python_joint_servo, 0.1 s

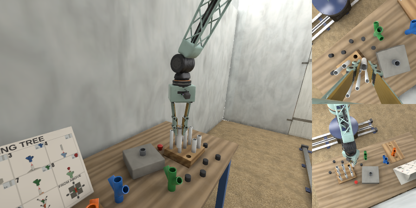R joints 7 56 92 0 32 40, 872 -109 200, -1 0 -100, 72 69 -1, 25. Torso joints 157. Camera 511 494 534, 63 -73 -27, -75 -66 1
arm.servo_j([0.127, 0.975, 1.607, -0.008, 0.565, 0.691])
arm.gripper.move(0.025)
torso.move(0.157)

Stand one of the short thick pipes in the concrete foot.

arm.servo_j([0.076, 0.990, 1.506, -0.007, 0.651, 0.767])
arm.gripper.move(0.000)
